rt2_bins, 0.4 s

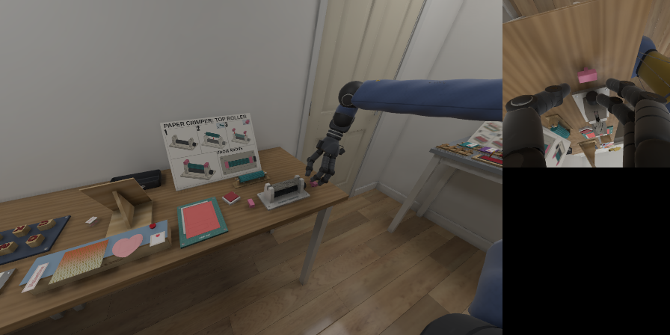R 662 -454 55, -13 41 -90, -98 9 18, 53, tips 0 -39 176, 15 44 178, -15 29 176. Base. Head -15 31. Camera 142 -32 473, 82 -22 -52, -26 -96 0

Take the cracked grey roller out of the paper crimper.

0 117 168 162 98 85 145 138 128 128 128 128 125 129 128 130 129 128 128 128 128 128
